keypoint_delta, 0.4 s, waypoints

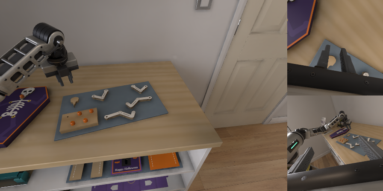R 301 89 201, -97 7 24, 25 11 96, 110. L -322 317 487, -21 94 28, 80 0 60, 25. Camera 403, 0 63 78, 100 0 0

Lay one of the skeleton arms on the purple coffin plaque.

R500500500500500500500500500 L648500522493500500497500495
